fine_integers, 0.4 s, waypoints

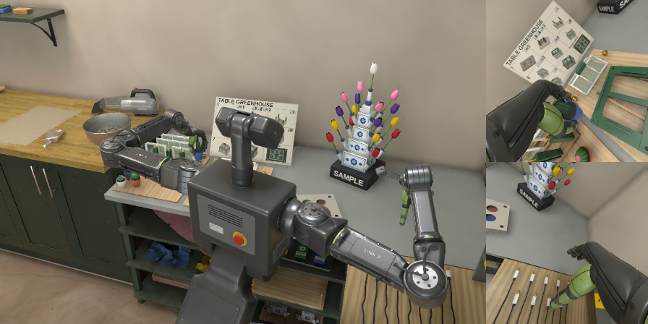R 332 -418 255, 0 0 -100, 100 0 0, 96, tips 15 -12 123, 21 106 124, 4 106 125, -13 107 122, -28 104 102. L 396 480 169, 1 1 -100, -99 15 -1, 38, tips 15 -19 124, 24 -72 126, 6 -71 125, -10 -43 56, -22 -42 51. Base. Camera -782 -531 1065, 71 47 -53, 54 -84 -1
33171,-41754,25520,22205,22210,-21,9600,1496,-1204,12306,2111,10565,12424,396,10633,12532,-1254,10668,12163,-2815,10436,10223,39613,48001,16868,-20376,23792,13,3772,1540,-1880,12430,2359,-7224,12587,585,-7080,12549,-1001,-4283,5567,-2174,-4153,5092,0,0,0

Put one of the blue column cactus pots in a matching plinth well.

33220,-41777,25486,22217,22223,-20,9600,1492,-1200,12307,2112,10562,12425,393,10631,12533,-1256,10666,12164,-2816,10434,10224,48206,36164,16089,-20368,23766,-19,2294,1607,-3376,12162,2257,-6375,12365,586,-6328,12334,-1033,-4228,5576,-2134,-4151,5089,-10,6,0
